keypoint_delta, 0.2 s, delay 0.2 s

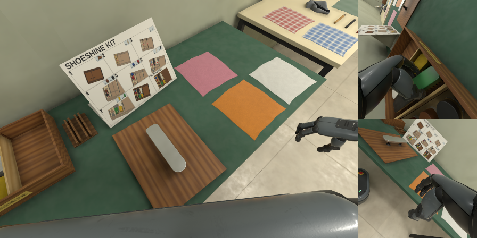R 436 519 229, 0 100 1, -77 0 63, 51, tips 17 12 124, 27 80 125, 6 80 125, -13 40 66. L -649 586 74, -32 94 13, -76 -18 -63, 41, tips 17 -16 124, 26 -74 125, 6 -74 125, -14 -43 56. Base. Head -6 58. Camera 660, 0 85 53, 100 0 0

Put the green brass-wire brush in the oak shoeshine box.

R500500500497500503504500497t500500500i500500500m500500500r500500500 L500500500496499496504501503t500503500i500498500m500497500r500500500 B500500500 E501500
